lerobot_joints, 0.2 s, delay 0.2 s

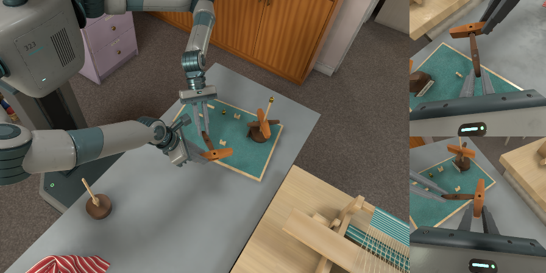R joints 107 19 -121 100 -108 30 46, 694 51 126, 40 47 -79, 76 -65 0, 25. L joints 76 55 -88 121 -123 51 33, 626 167 82, 48 -42 -77, -66 -75 -1, 17. Torso joints 683. Base. Camera 947 -419 998, -27 51 -82, 84 54 6
{"right_j1.pos": 106.8, "right_j2.pos": 19.1, "right_j3.pos": -121.4, "right_j4.pos": 100.4, "right_j5.pos": -107.7, "right_j6.pos": 30.4, "right_j7.pos": 46.2, "right_grip.pos": 19, "left_j1.pos": 75.7, "left_j2.pos": 54.8, "left_j3.pos": -87.7, "left_j4.pos": 121.5, "left_j5.pos": -123.1, "left_j6.pos": 51.2, "left_j7.pos": 33.2, "left_grip.pos": 13, "t1.pos": 682.7, "forward.pos": 0.0, "left.pos": 0.0, "turn_left.pos": 0.0}

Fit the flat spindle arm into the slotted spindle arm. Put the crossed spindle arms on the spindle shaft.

{"right_j1.pos": 106.8, "right_j2.pos": 19.1, "right_j3.pos": -121.4, "right_j4.pos": 100.5, "right_j5.pos": -107.8, "right_j6.pos": 30.3, "right_j7.pos": 46.2, "right_grip.pos": 12, "left_j1.pos": 81.9, "left_j2.pos": 51.0, "left_j3.pos": -88.3, "left_j4.pos": 118.3, "left_j5.pos": -112.3, "left_j6.pos": 60.4, "left_j7.pos": 30.0, "left_grip.pos": 0, "t1.pos": 682.7, "forward.pos": 0.0, "left.pos": 0.0, "turn_left.pos": 0.0}
